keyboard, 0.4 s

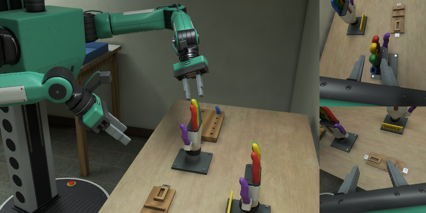R -94 424 814, 69 71 17, 23 0 -97, 58. L 116 411 1068, 10 72 -69, -89 38 27, 34. Base. Camera 1431, 0 39 92, 100 -1 0

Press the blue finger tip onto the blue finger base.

L> d17 w77 l1
